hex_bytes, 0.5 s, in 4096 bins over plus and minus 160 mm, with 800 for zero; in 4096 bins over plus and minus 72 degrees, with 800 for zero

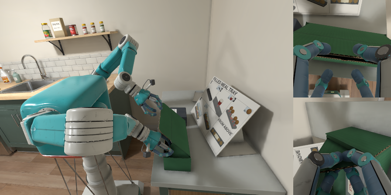R 51 477 466, 76 65 -11, -34 52 78, 0, tips 0 -7 122, 8 0 123, 0 6 123, -6 0 123. L 14 357 624, 69 72 -11, 48 -56 -67, 46, tips 0 30 123, 30 0 123, 0 -30 123, -30 0 123. Base. Camera 584, -4 42 91, 99 11 0

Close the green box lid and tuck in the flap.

800800800800800800FFF80080080C7F380080080080080080080080077B8A09BB8127FB8C4A2C800800800800800800800800800800800800800800800
